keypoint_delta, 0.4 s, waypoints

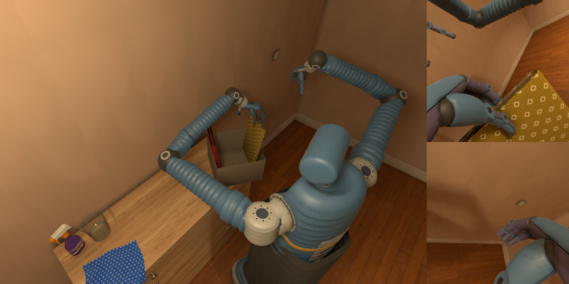R 459 789 1220, 0 100 0, -12 0 99, 116, tips 15 -27 139, 23 111 142, 6 111 142, -11 112 137. L 234 961 1119, 22 97 -5, -97 21 -14, 20, tips 16 -29 145, 22 -65 143, 5 -63 143, -10 -63 139. Camera 1335, -1 71 71, 100 2 0

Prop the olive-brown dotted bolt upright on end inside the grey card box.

R500502501500500499500500499i500500500m500500500r500500500 L519556504507498500478506495t501469495i497527488m500514493r500507498
